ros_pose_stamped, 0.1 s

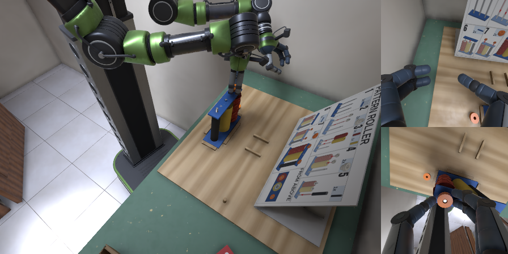R 403 205 184, 1 -1 -100, 57 -82 1, 30, tips 0 -24 145, 12 22 147, -12 23 146. L 457 418 171, 68 18 -71, 25 -97 0, 46, tips 0 32 129, 12 -31 131, -12 -31 131. Base. Camera 737 -283 687, -48 40 -78, 67 74 -4
right_pose: {position: {x: 0.4032, y: 0.2045, z: 0.1843}, orientation: {x: 0.955, y: 0.298, z: 0.003, w: 0.004}}
right_gripper: {position: 0.0297}
right_thumb: {thumb_x: 0.0000, thumb_y: -0.0243, thumb_z: 0.1447}
right_index: {index_x: 0.0115, index_y: 0.0222, index_z: 0.1466}
right_middle: {middle_x: -0.0115, middle_y: 0.0228, middle_z: 0.1464}
left_pose: {position: {x: 0.4571, y: 0.4180, z: 0.1713}, orientation: {x: -0.917, y: -0.119, z: -0.378, w: 0.048}}
left_gripper: {position: 0.0461}
left_thumb: {thumb_x: 0.0000, thumb_y: 0.0318, thumb_z: 0.1294}
left_index: {index_x: 0.0115, index_y: -0.0314, index_z: 0.1311}
left_middle: {middle_x: -0.0115, middle_y: -0.0313, middle_z: 0.1311}
base: {forward: 0.0000, left: 0.0000, turn_left: 0.000}

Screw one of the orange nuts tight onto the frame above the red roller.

right_pose: {position: {x: 0.4028, y: 0.2044, z: 0.1855}, orientation: {x: 0.823, y: 0.568, z: 0.002, w: -0.001}}
right_gripper: {position: 0.0319}
right_thumb: {thumb_x: 0.0000, thumb_y: -0.0252, thumb_z: 0.1456}
right_index: {index_x: 0.0115, index_y: 0.0242, index_z: 0.1466}
right_middle: {middle_x: -0.0115, middle_y: 0.0242, middle_z: 0.1463}
left_pose: {position: {x: 0.4568, y: 0.4178, z: 0.1715}, orientation: {x: -0.917, y: -0.119, z: -0.378, w: 0.048}}
left_gripper: {position: 0.0459}
left_thumb: {thumb_x: 0.0000, thumb_y: 0.0315, thumb_z: 0.1291}
left_index: {index_x: 0.0115, index_y: -0.0315, index_z: 0.1311}
left_middle: {middle_x: -0.0115, middle_y: -0.0314, middle_z: 0.1311}
base: {forward: 0.0000, left: 0.0001, turn_left: 0.000}
